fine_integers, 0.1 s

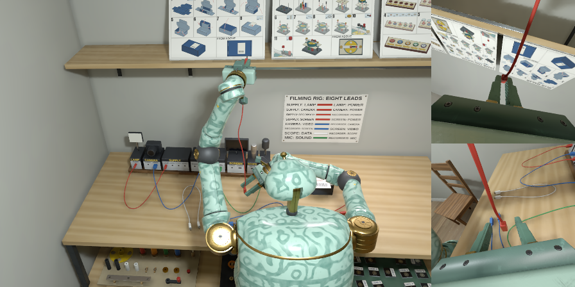R 507 127 142, -21 80 -57, 97 26 0, 50. L 532 127 738, 95 -29 7, 29 96 -3, 11. Base. Camera -747 218 1262, 82 2 -57, 0 -100 -4
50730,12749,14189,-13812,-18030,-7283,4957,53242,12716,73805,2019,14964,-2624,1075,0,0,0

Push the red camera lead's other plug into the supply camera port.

50731,12864,14048,-13823,-18029,-7309,4957,53232,12693,73817,2023,14961,-2625,0,-2,-9,0
